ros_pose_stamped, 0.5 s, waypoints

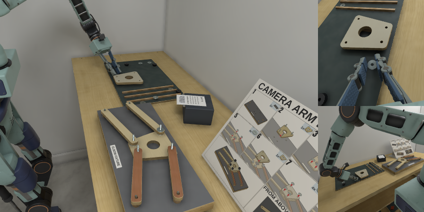R 513 239 33, 35 -60 -72, -86 -50 0, 23. Base. Camera 302 -897 541, 33 78 -53, 93 -36 5
pose: {position: {x: 0.5132, y: 0.2394, z: 0.0325}, orientation: {x: 0.803, y: -0.462, z: 0.326, w: 0.187}}
gripper: {position: 0.0230}
base: {forward: 0.0000, left: 0.0000, turn_left: 0.000}

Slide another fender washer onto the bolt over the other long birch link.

pose: {position: {x: 0.5098, y: 0.2373, z: 0.0315}, orientation: {x: 0.804, y: -0.463, z: 0.325, w: 0.183}}
gripper: {position: 0.0191}
base: {forward: -0.0001, left: 0.0001, turn_left: 0.000}
